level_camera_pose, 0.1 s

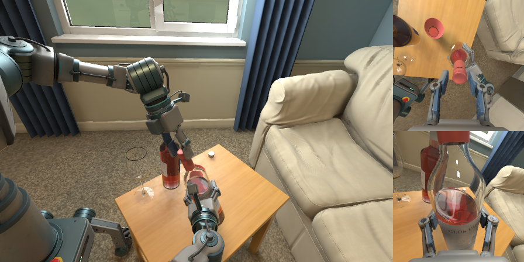R 37 524 405, -2 27 96, 92 -36 12, 72. L -27 372 406, 37 92 -11, 75 -37 -55, 44. Camera 1174, 2 59 81, 100 -4 0
R509631351498527596592464512072 L493593351537592489575463445044

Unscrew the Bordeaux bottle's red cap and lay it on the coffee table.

R509631351498528596592463512062 L493593352537592489542473413044
